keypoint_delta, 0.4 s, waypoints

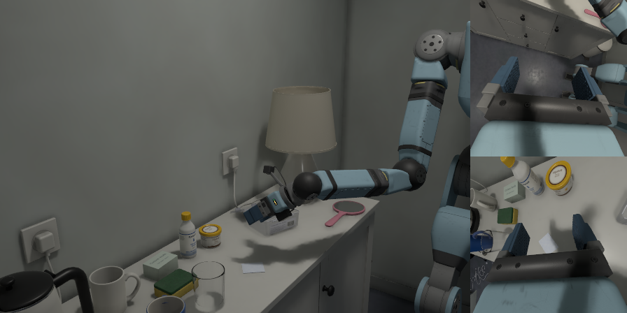R 45 522 1132, -80 57 17, 41 33 85, 77. L 547 325 854, -61 66 43, 54 -5 84, 94. Camera 647, -1 29 96, 100 3 0

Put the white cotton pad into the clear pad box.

R500524466530522444461477472 L500500500
